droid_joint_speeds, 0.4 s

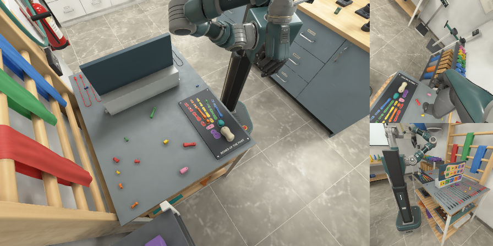R joints 151 53 -101 106 113 -105 34, 382 -203 1265, -19 -26 -95, 95 20 -25, 24, tips 15 19 124, 15 74 125, 6 43 74, -9 40 66, -21 39 60. Torso joints 638. Base. Camera 781 -507 1692, -48 6 -88, 16 99 -2

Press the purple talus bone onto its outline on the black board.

[0.23, 0.60, 0.22, 0.57, -0.26, -0.09, 0.30, 0.74, 0.000, 0.000, 0.000, 0.000, 0.000, 0.000, 0.000, 0.000, 0.000, 0.000, 0.000, 0.000, 0.000, 0.000, 0.000, 0.001, 0.000, 0.000, 0.000]
